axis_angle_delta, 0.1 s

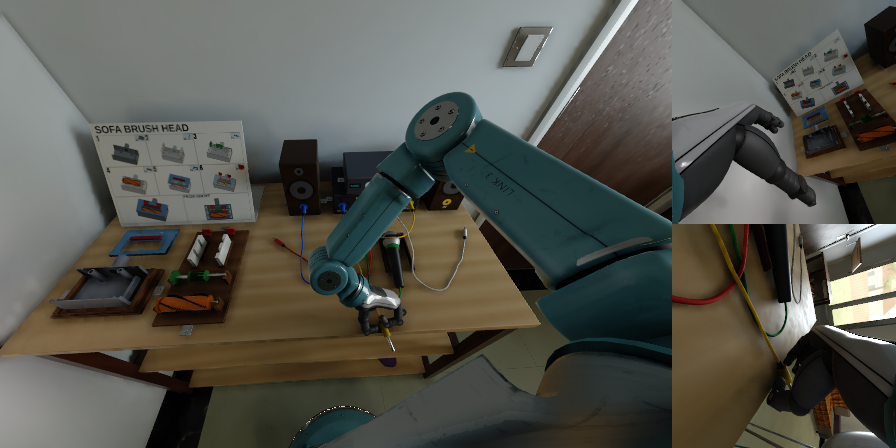R 273 -195 2, -48 6 -88, -12 -99 0, 12, tips 17 28 107, 18 66 108, 6 43 75. L 418 379 418, 0 0 -100, -100 0 0, 96, tips 15 12 123, 21 -106 124, 4 -106 125. Base. Head -23 47. Camera 161 -31 531, 63 -27 -73, -39 -92 0

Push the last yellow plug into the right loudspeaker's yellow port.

right position: 0.0 0.0 0.0; rotation: 0.07 -0.80 0.60 0.1; gripper: 1.0; thumb: 0.0 0.2 0.0; index: 0.0 -0.2 0.0; middle: 0.0 0.0 0.0
left position: 0.0 0.0 0.0
head: 0.2 0.0
